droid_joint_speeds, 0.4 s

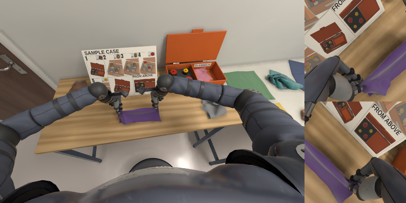R joints 51 33 -75 105 48 -81 60, 447 -76 932, -40 0 -91, 90 17 -40, 0, tips 17 40 124, 25 50 126, 6 47 124, -10 43 56, -22 42 50. L joints 51 42 -75 107 49 -74 54, 457 134 923, -37 0 -93, -91 18 36, 0, tips 17 -35 124, 25 -49 125, 6 -46 125, -10 -43 56, -22 -42 51. Torso joints 830. Base. Head -8 58. Camera 118 -9 1526, 52 -7 -85, -14 -99 0

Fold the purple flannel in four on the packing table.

[-0.03, -0.09, -0.02, -0.31, 0.01, 0.16, -0.18, 1.00, 0.000, 0.000, 0.000, 0.000, 0.000, 0.000, 0.000, 0.000, 0.000, 0.000, 0.000, 0.000, 0.000, 0.000, 0.000, -0.01, -0.13, 0.00, -0.34, 0.07, 0.10, -0.18, 1.00, 0.000, 0.000, 0.000, 0.000, 0.000, 0.000, 0.000, 0.000, 0.000, 0.000, 0.000, 0.000, 0.000, 0.000, 0.000, 0.000, 0.000, 0.000, 0.000, 0.00, 0.00]
